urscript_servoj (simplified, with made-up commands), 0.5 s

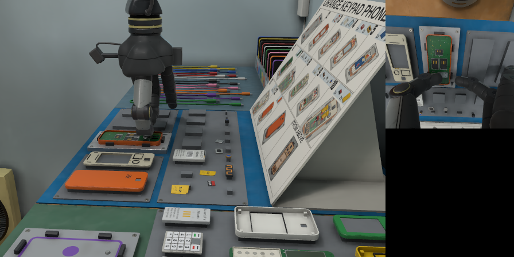R joints 21 54 20 101 -33 32 -70, 731 -67 26, 1 0 -100, 0 100 0, 26, tips 0 -28 164, 30 122 160, 0 21 160, -30 122 160. Torso joints 573. Camera 866 -776 293, -7 93 -35, 100 7 0
servoj([0.3624, 0.9338, 0.3554, 1.7545, -0.5717, 0.5504, -1.2164])
rq_move(212)
set_thumb([0.000, -0.028, 0.164])
set_index([0.030, 0.122, 0.160])
set_middle([0.000, 0.021, 0.160])
set_ring([-0.030, 0.122, 0.160])
set_torso([0.573])

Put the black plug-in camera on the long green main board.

servoj([0.3651, 0.9322, 0.3585, 1.7566, -0.5699, 0.5509, -1.2184])
rq_move(220)
set_thumb([0.000, -0.024, 0.159])
set_index([0.030, 0.126, 0.156])
set_ring([-0.030, 0.126, 0.156])
